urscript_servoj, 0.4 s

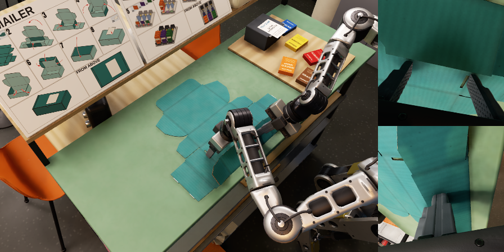R joints 93 -7 -108 95 54 -61 27, 404 173 39, 48 34 -81, -87 10 -48, 0. L joints 42 53 -40 103 57 -90 29, 483 299 17, 27 -2 -96, 9 100 0, 80. Torso joints 385. Base. Camera 183 797 925, 38 -44 -81, -76 -65 0
servoj([1.6165, -0.1171, -1.8825, 1.6643, 0.9342, -1.0706, 0.4798]) # right
rq_move(255) # right
servoj([0.7256, 0.9193, -0.6906, 1.7973, 1.0011, -1.5673, 0.4987]) # left
rq_move(70) # left
set_torso([0.385])
set_base([0.000, 0.000, 0.0000])

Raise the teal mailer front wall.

servoj([1.5855, -0.1239, -1.9096, 1.6062, 0.9316, -1.0421, 0.4563]) # right
servoj([0.7189, 0.9056, -0.7079, 1.7747, 1.0030, -1.5663, 0.4825]) # left
set_torso([0.383])
set_base([0.000, 0.000, 0.0004])
